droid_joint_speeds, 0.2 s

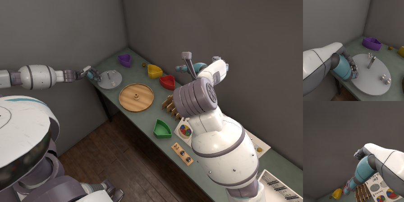R joints 73 38 -35 133 43 -93 113, 610 -46 586, 41 74 -54, 88 -48 1, 119, tips 21 -14 152, 30 130 154, 6 130 154. L joints -50 73 26 102 17 -18 118, 488 674 45, 49 -37 -79, -60 -80 0, 13, tips 22 -35 153, 23 -80 155, 9 -55 79. Torso joints 560. Base. Camera 173 -271 1024, 39 42 -82, 73 -68 -1

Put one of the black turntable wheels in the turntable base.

[0.00, 0.00, 0.00, 0.00, 0.00, 0.01, 0.00, 0.00, 0.000, 0.000, 0.000, 0.000, 0.000, 0.000, 0.000, 0.000, 0.000, 0.00, 0.00, 0.00, 0.00, 0.00, 0.00, 0.00, 0.87, 0.000, 0.019, 0.001, -0.005, -0.020, 0.001, 0.000, 0.000, 0.000, 0.000, 0.000, 0.000, 0.00]
